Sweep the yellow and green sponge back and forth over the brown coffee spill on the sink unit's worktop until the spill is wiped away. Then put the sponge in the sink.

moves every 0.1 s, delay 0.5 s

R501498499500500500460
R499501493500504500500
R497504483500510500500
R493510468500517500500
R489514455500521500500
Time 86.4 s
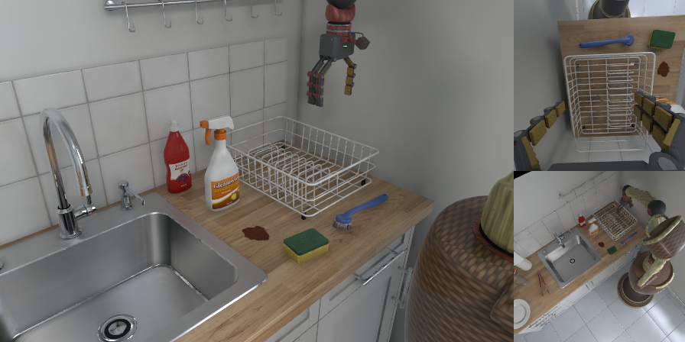C528 R554590526500600499426500432132e597472444

R486518445500525500500
R484520439500528501500
R484521437500531501500
R485522437499533501500
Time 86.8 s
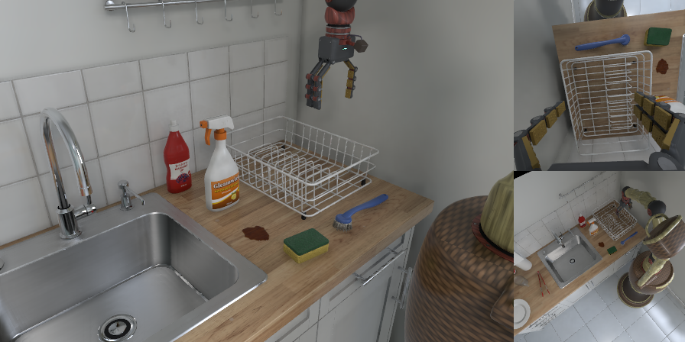C528 R552592521500600499418500443127e597471440

R485522438499535501500
R485522438499536501500
R485523438499536501500
R485525439499535501500
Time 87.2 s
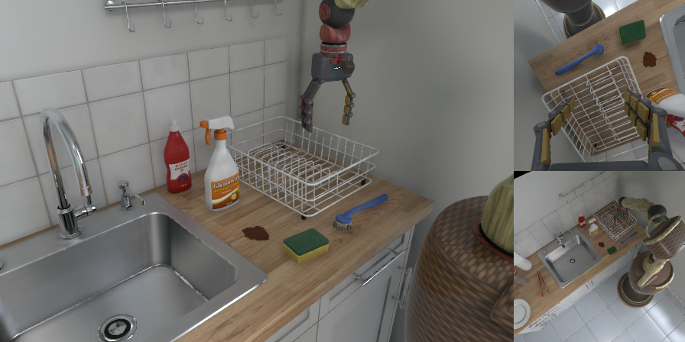C528 R546601497500600500403500478093e597469430

R486531443499534501500
R487538449499532501500
R491544460499530501500
R495545473499527501500
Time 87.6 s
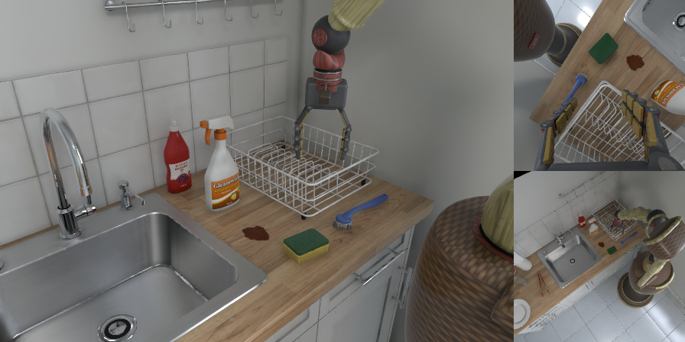C528 R539610472500600501404500527092e595468421

R498539486499524501500
R500530495499520501500
R501518499499513501500
R502507500
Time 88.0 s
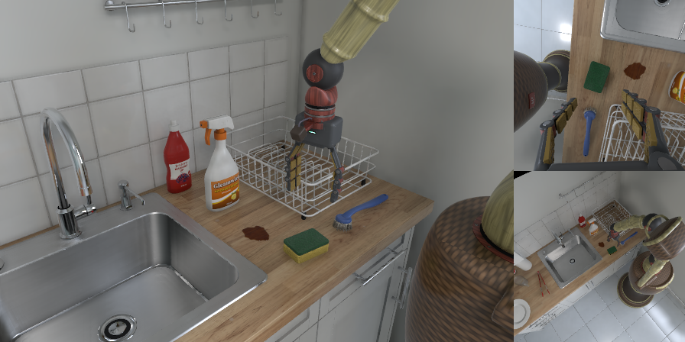C528 R533626452501600501425500567092e586473418

R501501500500501501500
hold
hold
hold
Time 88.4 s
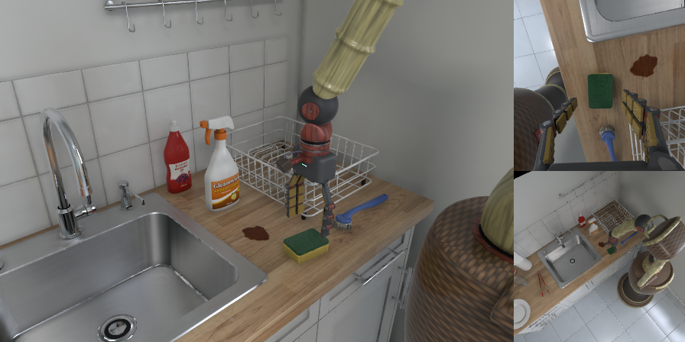C528 R532639448501600500447501585092e578479422

hold
R502498500
R503497500
R503497500
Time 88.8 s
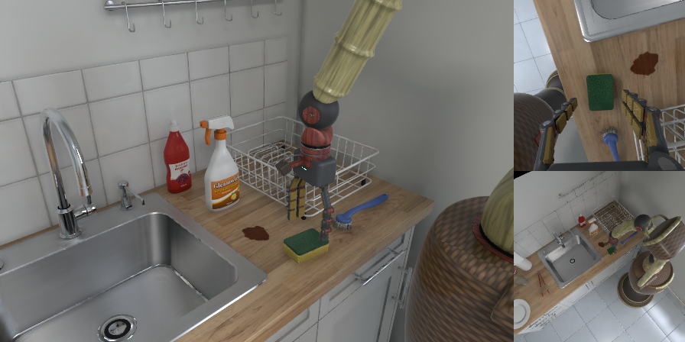C528 R532640448500600500448500585092e578480422

hold
R502498500
hold
hold
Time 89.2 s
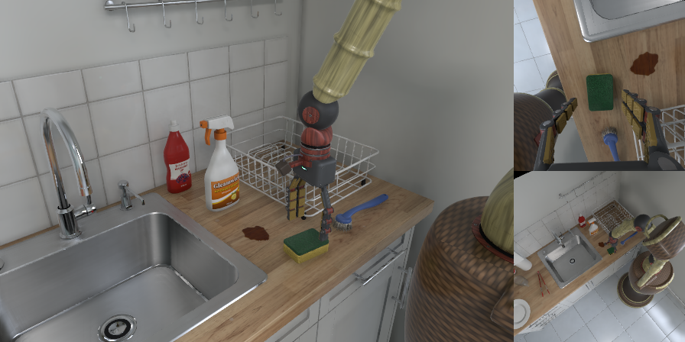C528 R532639448500600500447500585092e578479422

R501503500
R501511500
R501519500500499500500
R500524500500499501460
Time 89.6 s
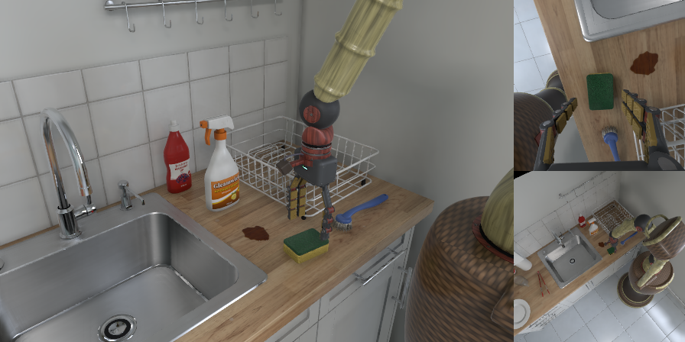C528 R532639448500600500447500585092e578479422

R499523500500499501460
R501518499500499501460
R501510500
hold
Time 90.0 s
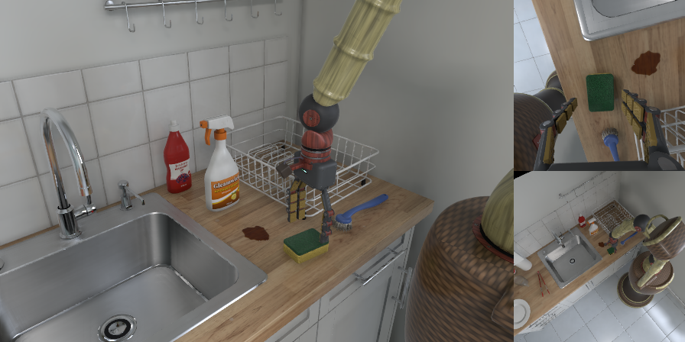C528 R532644448501600500447501585092e575482423

R502499500500500500460
R502498499500500500461
hold
hold
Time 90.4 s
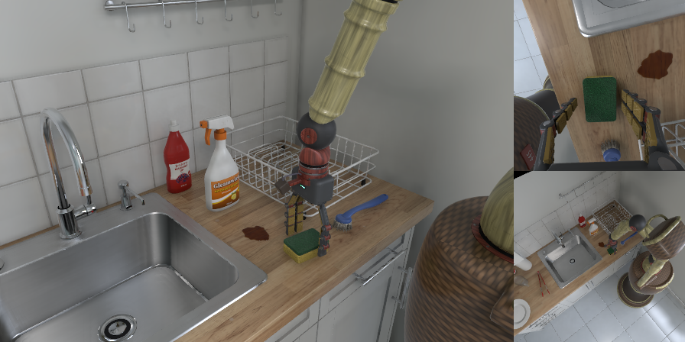C528 R532652448500600500446500584090e570487426

hold
hold
hold
R502498500
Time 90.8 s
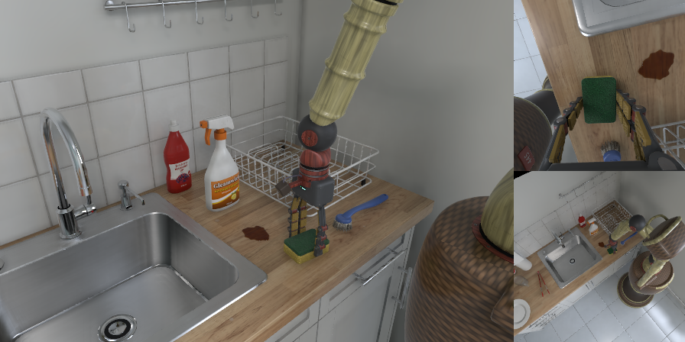C528 R532652448500600500446500584059e570487426

R500490501500499500500
R495482502500498500500
R478479506500495500500
R463485510500492500500
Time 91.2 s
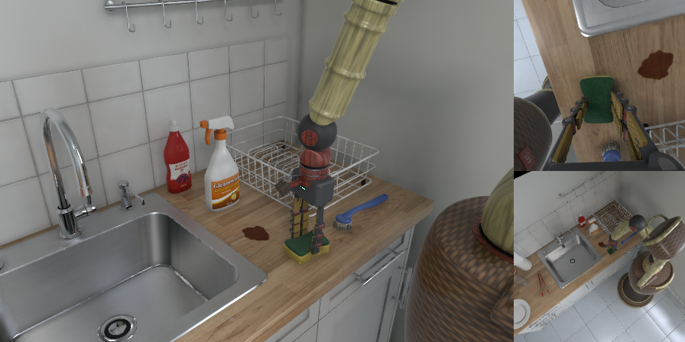C528 R532652448499600500446500584047e570487426

R458499511500491499500
R464511510500491499500
R479518506500493500500
R492517503500496501500
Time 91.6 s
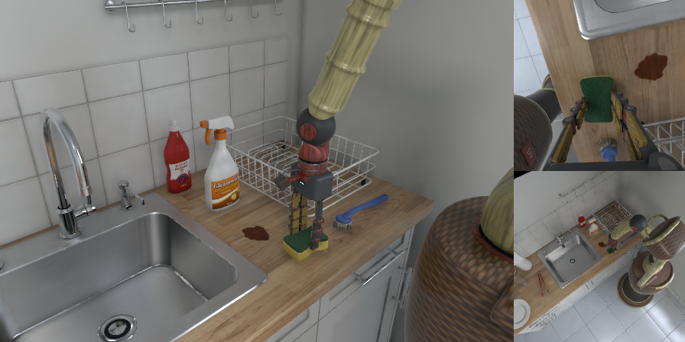C528 R528646449500600500443500582046e572485425

R502510500500498501500
hold
hold
hold
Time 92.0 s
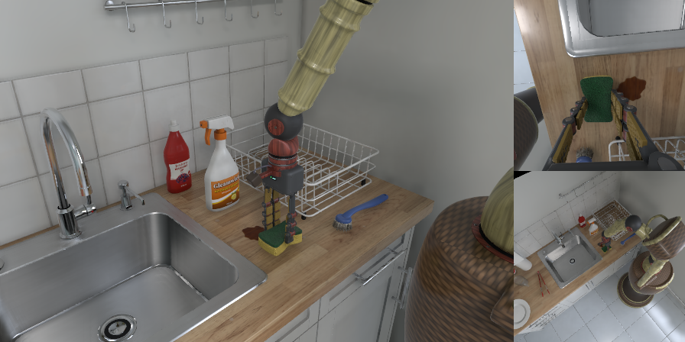C528 R513650453501600500434501575046e562491427

hold
R498501504
R491500511501500501500
R482499520
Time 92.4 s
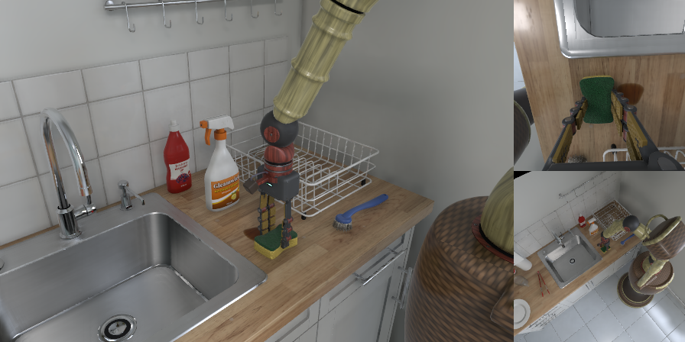C528 R513652453501600500432500574047e561493428

R475499528
R471500532
R470500533
R473500530
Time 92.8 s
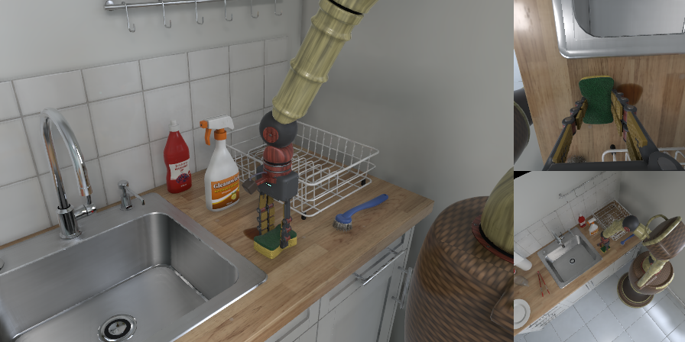C528 R512652455500600500432500574046e560494429

R478499526
hold
R503499499
R517500483
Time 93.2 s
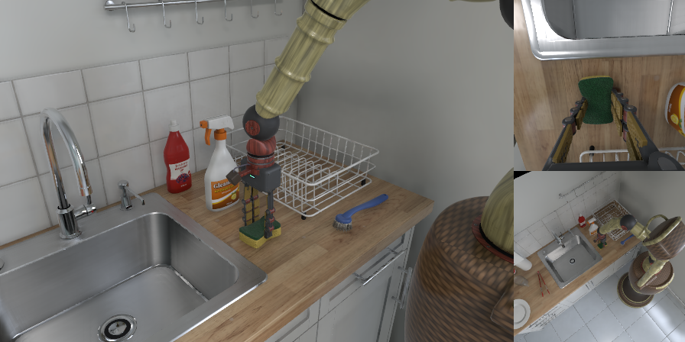C528 R500652467501600500432500574046e555499435

R526500474
R531500470
R531501470
R528501473
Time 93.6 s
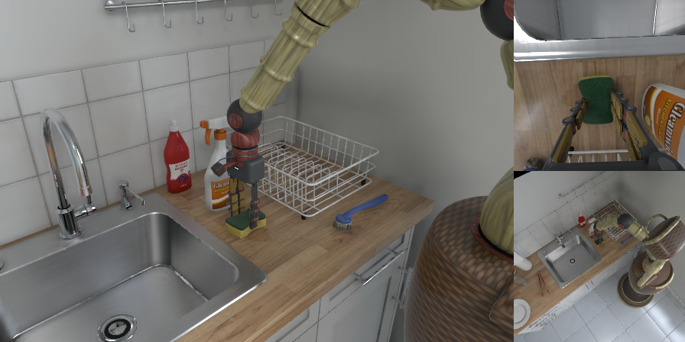C528 R495652473500600500432500574047e553502438

R524501477
hold
R501501501
R489501515
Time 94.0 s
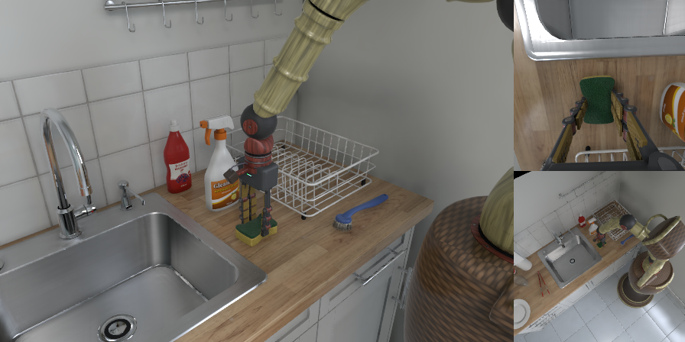C528 R503652464499600501432499574046e556498434

R480501524
R475500529
R474499530
R477499527
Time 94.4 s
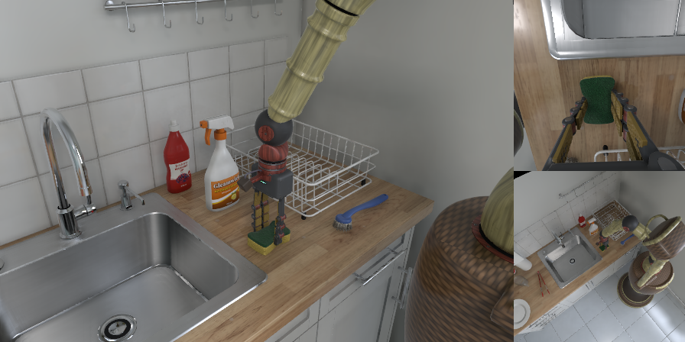C528 R509652457499600501432499574046e559494430

R480499523
R492500511
R507499495
R522500479
